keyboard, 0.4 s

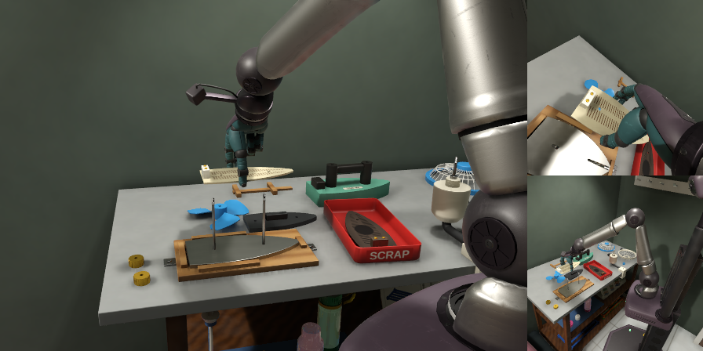R -46 283 852, 0 100 0, -24 0 97, 75, tips 15 2 125, 24 93 126, 6 91 125, -10 42 56, -22 42 51. Base. Camera 426, 0 32 95, 100 -1 0

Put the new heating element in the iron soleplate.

> a8 f3 s56 x15
